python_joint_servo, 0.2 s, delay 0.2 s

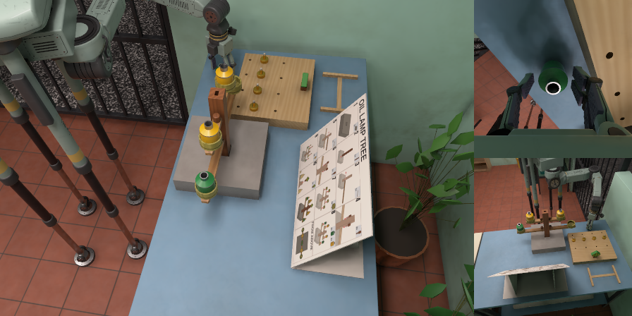R joints -80 94 92 119 88 86 -79, 627 152 48, 0 0 -100, 65 -76 0, 69. Torso joints 617. Base. Camera 518 -952 1033, 8 57 -82, 98 -18 -4
arm.servo_j([-1.396, 1.635, 1.613, 2.069, 1.534, 1.501, -1.377])
arm.gripper.move(0.069)
torso.move(0.617)
base.move(0.000, 0.000, 0.000)

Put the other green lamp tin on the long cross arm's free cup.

arm.servo_j([-1.396, 1.629, 1.623, 2.070, 1.543, 1.495, -1.378])
arm.gripper.move(0.045)
